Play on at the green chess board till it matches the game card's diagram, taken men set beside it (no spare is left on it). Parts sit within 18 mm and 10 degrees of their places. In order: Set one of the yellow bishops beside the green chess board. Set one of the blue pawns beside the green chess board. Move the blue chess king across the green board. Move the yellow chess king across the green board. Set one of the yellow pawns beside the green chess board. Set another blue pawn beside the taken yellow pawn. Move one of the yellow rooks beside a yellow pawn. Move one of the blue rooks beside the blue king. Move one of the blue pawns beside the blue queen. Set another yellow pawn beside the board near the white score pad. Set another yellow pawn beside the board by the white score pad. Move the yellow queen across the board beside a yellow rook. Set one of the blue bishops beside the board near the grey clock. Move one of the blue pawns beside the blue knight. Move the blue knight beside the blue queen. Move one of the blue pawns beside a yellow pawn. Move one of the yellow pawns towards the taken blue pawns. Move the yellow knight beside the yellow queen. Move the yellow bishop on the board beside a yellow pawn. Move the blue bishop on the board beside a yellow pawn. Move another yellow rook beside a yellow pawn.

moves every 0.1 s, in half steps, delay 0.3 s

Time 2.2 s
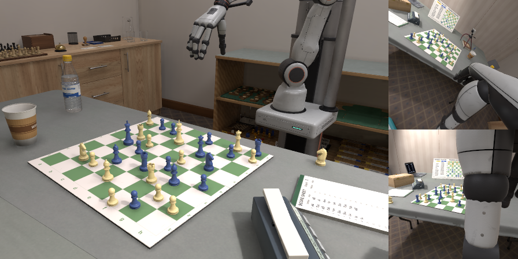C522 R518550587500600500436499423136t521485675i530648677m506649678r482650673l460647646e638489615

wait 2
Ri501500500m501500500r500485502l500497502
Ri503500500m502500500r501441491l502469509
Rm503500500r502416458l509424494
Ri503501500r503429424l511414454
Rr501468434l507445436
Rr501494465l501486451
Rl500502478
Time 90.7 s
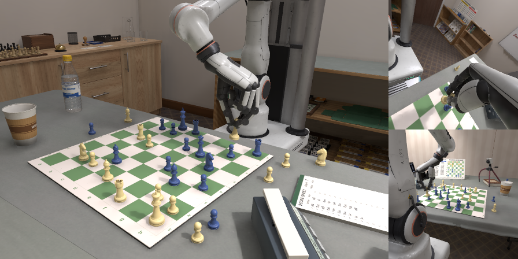C522 R529576455500600499598500479000t521555676i534577678m508574677r486557585l470557576e554486540

R424500436499528501500r500502497l500501498
R424500436497528503500m500498499l500501498
R424500436497528503500
R421500436498528504500r499502499
R423500435497528503500
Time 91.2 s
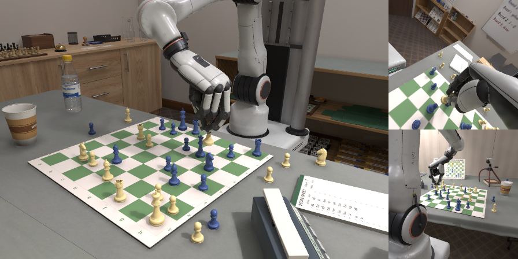C522 R508574438502600501589499455000t521555676i534576678m508574677r486559581l469559573e542488526

R426500435496528504500
R424502436496528504500
R424502436497528503500
R430504442497526503500
R438506448496522504500
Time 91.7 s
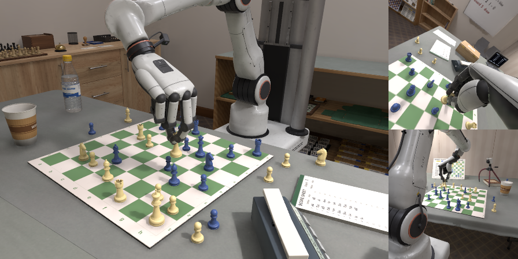C522 R488574420501600501575500433000t521555676i534576678m508574677r485561580l469559572e529495514

R454510461496516504500
R469516474497512503500
R485510489
hold
Rt502506498i499496498
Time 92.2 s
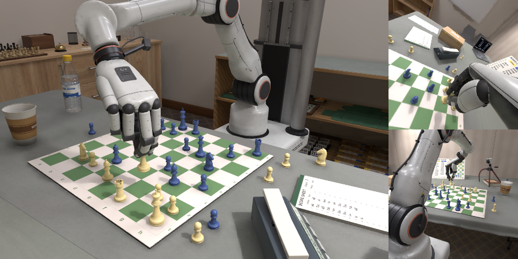C522 R471576406501600501560500420000t521555676i534576678m508574677r485561580l469559572e518503504

Rt502505499i499496499m500499500r500500501l501499501
R500502500499500501500r500499502l501499502
R500516500r500499502
R500532500r500499502l501499502
R500542500
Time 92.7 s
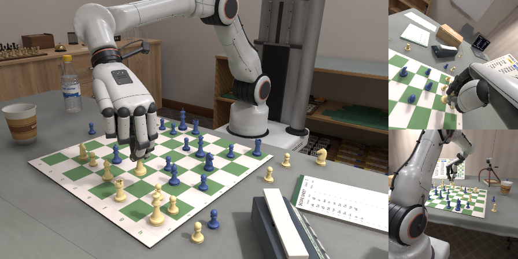C522 R470577405500600500559500419000t521555676i534577678m508574678r485561580l469559573e517504503

R500542503
R501530501
R500514503t501504499i499496499
Rt500501499i500499499m500501500
Rt500499500i500501500
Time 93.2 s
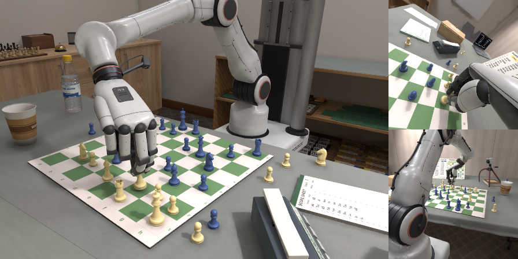C522 R470587405500600500559500419000t521555677i534576678m508574678r486560583l469558575e517505502

Rt500499500i500502500m500502500
Rt500499500i500503500m500503500
Rt500498500i500504500m500504501
Rt500494500i500507500m500509501r500499502l500499501
Rt501488500i501512501m500514501r500498506l501498504
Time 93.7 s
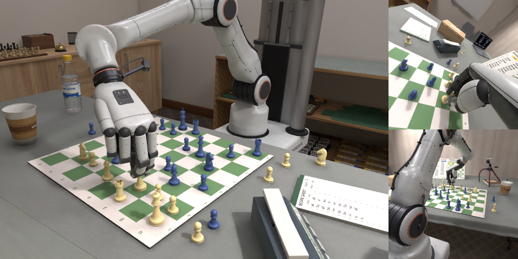C522 R470588405500600500559500419001t521553677i534577678m508574677r486560583l469558575e516505502

R501498501t501488500i500514500m500515500r500498507l501497504
Rt500494500i499507500m500509500r500499506l501498504
Rm500503500l500500502
R501494501t500501500r500500503l501500503
R504480502i500499500r500500503
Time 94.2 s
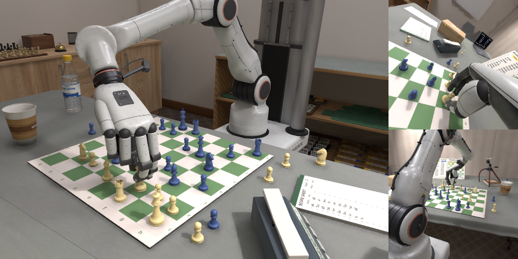C522 R470588405500600500559500419029t522541677i534592678m508591678r486557589l470555579e516505502

R511466506t500504500i500497500m501497500l501501504
R535462515i500499500m500499500l500501502
R558470523t500507498i500497499m500497499r500500497l500501499
R568482525t500501500i500499500m500499500r500500501l500500501
R564494523t500503499i500497499m500498499r500500499l500500499
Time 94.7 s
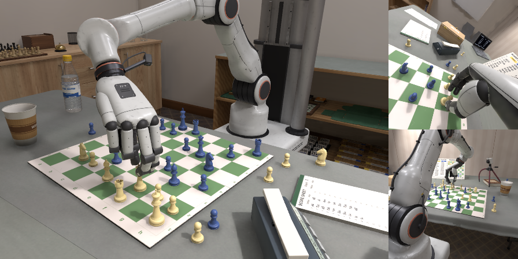C522 R472583406500600500559500419026t521543677i533590678m509590678r486557593l470555584e518504503

R553498520t500504499i500497499m500497499r500500496l501501497
R540498515t500498500i501500500m500499500r500500501l501500501
R519498510i500501501
Rt500496501m500501501r500500503l500500503
Rl500500501
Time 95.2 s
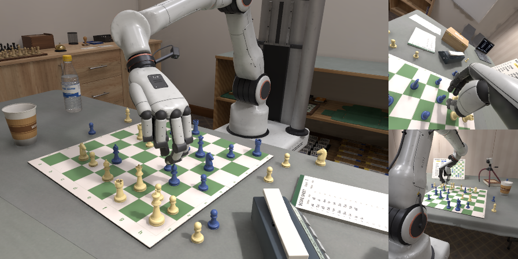C522 R488580411499600500558500419016t521549675i533587677m509587677r486557590l470556582e529495512

R501498501
R501500501
R501512501
R501526501
R501538501
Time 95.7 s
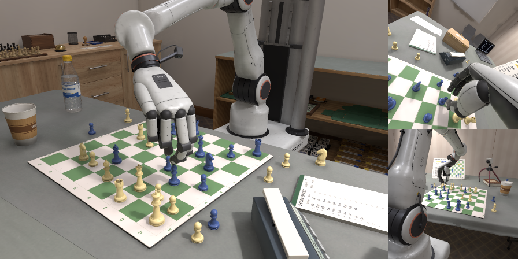C522 R490581412500600500559500419022t521545676i533588678m509588678r486557594l470556585e531494513

R500540503t500502500i500497500m500498500
R500528503t500504500i500495500m500495500
R500516503i500495500
R501508501t500504500i500494500m500495500
R501502501t500503500i500495500m500495500
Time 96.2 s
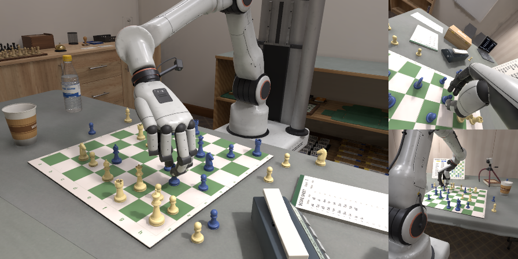C522 R490589412500600500559500419020t521546676i533587678m509587678r486557594l470555585e529495512

Rt500503500i500494500m500495500
Rt500503500i500494500m500495500
Rt500504500i500496500m500495500
Rt500499500i500500499m500495500
Rt500504499i499497499m500499499r500500499l500500499
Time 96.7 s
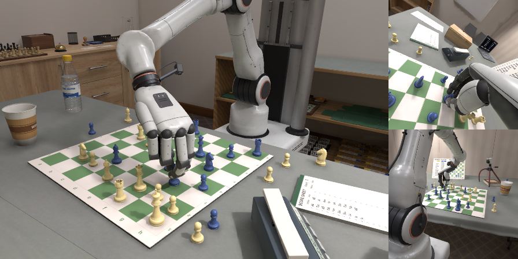C522 R490591412500600500559500419007t521551676i534579679m509579678r486557594l470555585e529496511

Rt501507497i499496498m500499498r500500496l501500496
R500496503t500507498m500501499
R501480501i500496499m500498499r500500496l501501496
R508460500500502500500r500500496l501501496
R530444495500508500500m500497499r500500496
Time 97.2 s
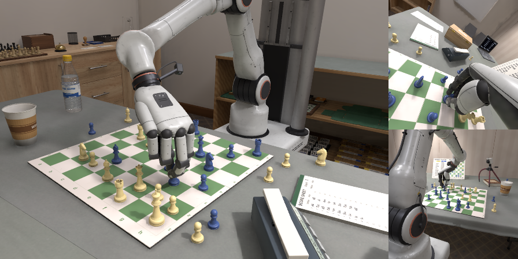C522 R490591412500600500559500419004t522552676i534576678m509577678r486557591l470556582e529496511

R556442488500512500500t501505499r500501496l500501497
R580456482501518501500t501506499m500497499l500501497
R596474478500522500500t501507499r500501497
R602488476499524501500t501508498i499496499m500496498r499501497l500501497
R602496476499524501500r499501497
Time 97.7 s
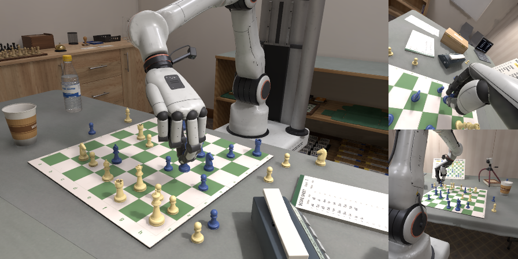C522 R498579409500600500553500415003t521552676i534575678m509577678r486557585l470557577e534493515

R596502478497522500500r499501497l500501498
R586510482497518500500i498496498m499496498r500502498l500501498
R562516488499514499500
R539522492499508499500
R516514497497504500500r499502499
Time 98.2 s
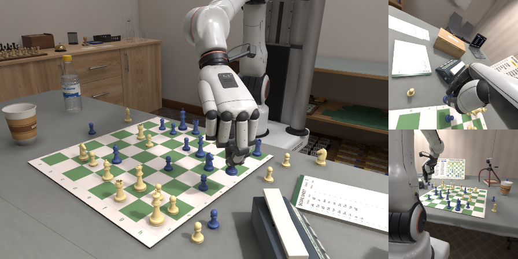C522 R525578402500600500532501405002t522553677i534575679m509577678r486559581l469559573e547488524

Rt501506498m500497499
Rt501505499i499496499r500501500l501500501
Rr500499502l501499502
R499502501
R499516501m500498499r500499502l501499502
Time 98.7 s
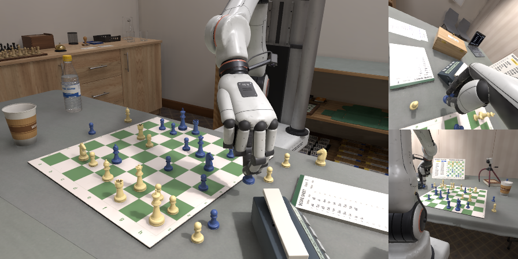C522 R533581400500600500527500404002t522553676i534576678m509577678r485561580l469559572e549488525

R500532500
R501540501
R500540503
R500530503
R500516503t500504499i500497499m500498499
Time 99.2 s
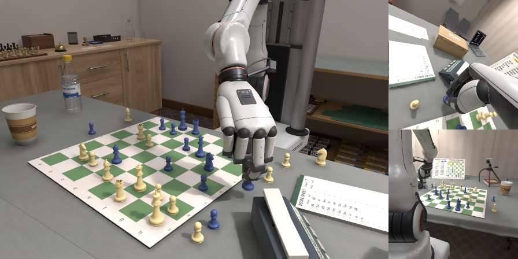C522 R533586400500600500527500404003t522552677i534576679m509577678r486560583l469558575e549488524

Rt500501500i500499500m500499500
Rt500499500i500501500m500501500
Rt500499500i499502500m500502500
Rt500498500i500503500m500503500
Ri500503500m500503500
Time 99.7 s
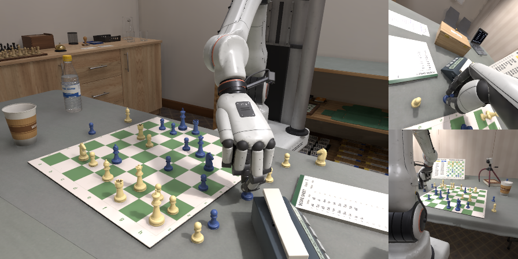C522 R533592400500600500527500404004t521551677i534576679m509576678r486560583l469558575e548488522

Rt500495499i500508500m500507500r500499502l500499502
Rt500493499i500511500m500510500r500498506l501497504
Rt500495500i500509500r500498507l501497504
Rt500499500i500504500m500504500r500499506l501498504
R496484501r500499504
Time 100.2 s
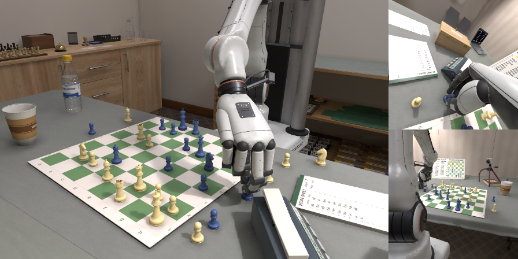C522 R533592400500600500527500404014t521547677i534582678m509582678r486559584l469557576e548489522

R490464504r500500503l501500503
R465456509500504500500r500500503
R435464518501508499500l500500502
R417478521501508499500l500501502
R412490522500508500500
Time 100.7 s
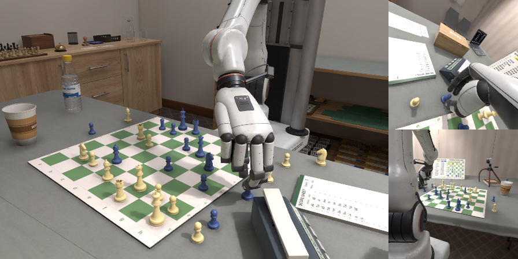C522 R531587401500600500527500404022t521545676i534588678m509589678r486557592l470555582e548488523

R428498519500506500500
R444500515501506501500l500500501
R465502509501504501500
hold
hold
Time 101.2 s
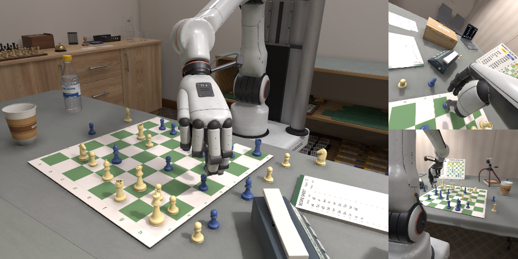C522 R510584406501600499520499402022t521545676i534588678m509589678r486557594l470555584e545488524

R501500501
R500510503
R500522503
R500530503
R500534503t500502500i500496500m500498500
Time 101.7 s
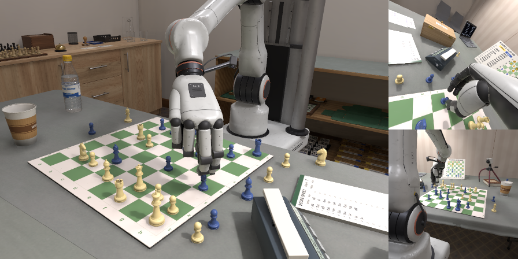C522 R507584406500600500519500402022t521545676i534588678m509589678r486557594l469555585e544489524

R500526503t500504500i500494500m500495500
R499514501t500504500i500494499
R501504501t500504500i500494499m500495500
Rt500504500i500494500m500495500
R500498503t500504500i500496500m500495500
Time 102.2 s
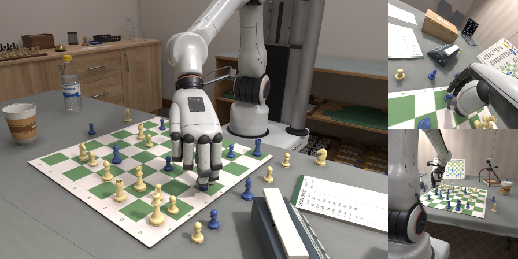C522 R507592406500600500519500402016t521547676i534584678m509585678r486557594l469555585e543489521

Rt500504500i500495500m500495500
Rt500504500i500495500m500495500
Rt500501500i500499500m500499500
Rt500505498i499499499m500499498r500500498l501501498
Rt501508497i499499498m500498498r500500496l501501496
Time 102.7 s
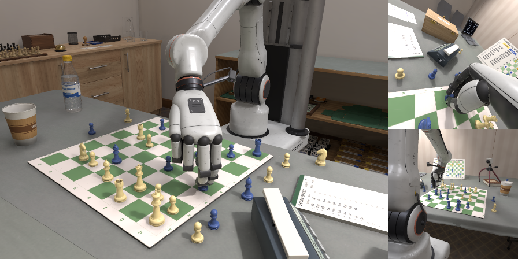C522 R507593407500600500519500402005t521552677i534577678m509579678r486557594l469555585e543489521

R500496500r500500496
R501480501i499495499m500495499r500500496l501501496
R503460506500502500500m500495498r500500496l501501496
R515440519500506500500t500506499r500500496
R528436534500510500500r500501496l500501497
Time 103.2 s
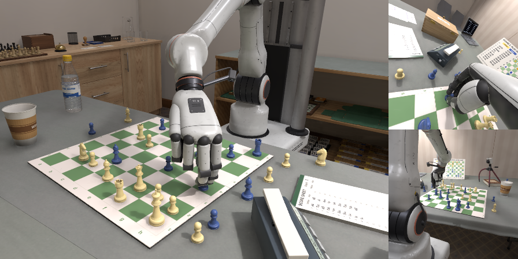C522 R507592406500600500519500402003t522554676i534577678m509579678r486557590l470556581e543489521

R542456551500516500500t500507498r500501496l500501497
R549484558500520500500
R543508548500518500500r499501496l500501497
R527518530503510500500
R513516515503504500500
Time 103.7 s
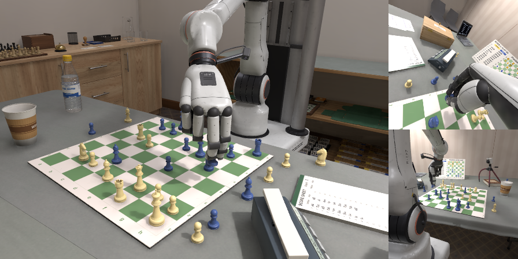C522 R515579415500600499508499400002t522553677i534576678m509578678r486558584l470558575e551486534

Rr500502498l500501499
hold
hold
R500516503
R503534503
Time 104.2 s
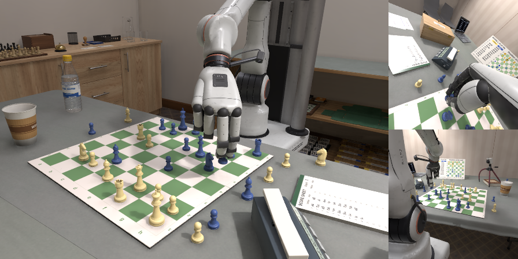C522 R520582420500600499501499400002t522553676i534576678m509578678r486559580l469560573e555486543

R503544503
R500540503
R500530503
R499516501t500505499i499498499m500497499
Rt500502500i500499500m500499500
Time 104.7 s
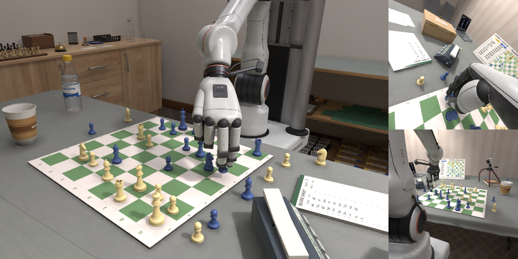C522 R520590420500600500502500400002t522553676i534576678m509578678r486560580l469560572e554486541

Rt500499500i500501500m500501500
Ri500501500m500501500
Rt500498500i500502500m500502500
Rt500498500i500503500m500503500
Rt500494500i500508500m500507500r500499502l500499502
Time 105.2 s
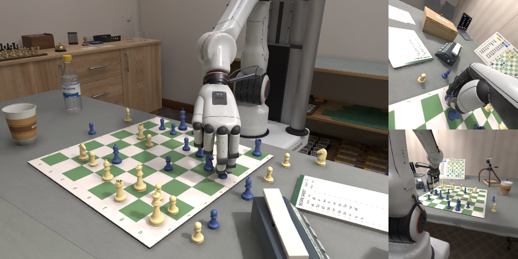C522 R520593421500600500501500400004t521552677i534576678m509579678r486560580l469560572e554486539

Rt500493500i500512500m500509500r500496504l499500504
Rt500495500i500509500m500506500r500498509l500498505
Ri500504500r500499506l502497508
R499488501r500500504l501498505
R499474501r500500503
